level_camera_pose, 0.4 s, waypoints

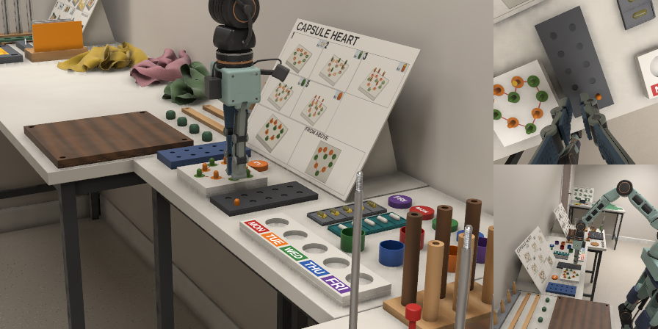R -19 467 1388, 1 100 0, 36 0 -93, 16. Base. Camera 535, 0 32 95, 100 0 0
R495617597501600500536500407016 B500500500

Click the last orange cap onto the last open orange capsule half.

R495619586501600500554499416016
